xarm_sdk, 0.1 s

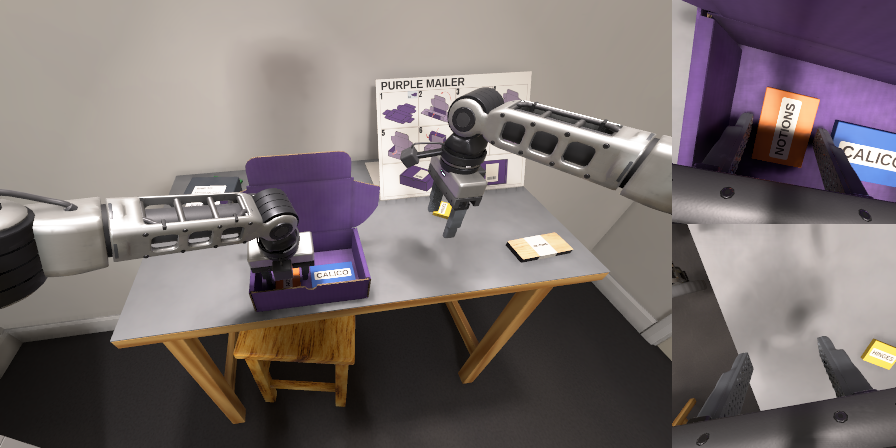R 519 -280 903, 0 0 -100, 100 0 0, 65. L 506 30 800, 21 0 -98, 1 -100 0, 60. Base. Camera 122 -12 1298, 72 -11 -69, -15 -99 0
right.set_servo_cartesian([519.5, -280.4, 902.7, -179.7, 0.0, 90.3])
right.set_gripper_position(504)
left.set_servo_cartesian([505.8, 29.7, 799.7, -179.9, -12.0, 0.4])
left.set_gripper_position(467)
base.move(0.0, 0.0, 0.0)

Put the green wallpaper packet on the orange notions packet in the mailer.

left.set_servo_cartesian([505.8, 29.7, 837.7, -180.0, -12.0, 0.4])
base.move(-0.2, 0.0, 0.0)
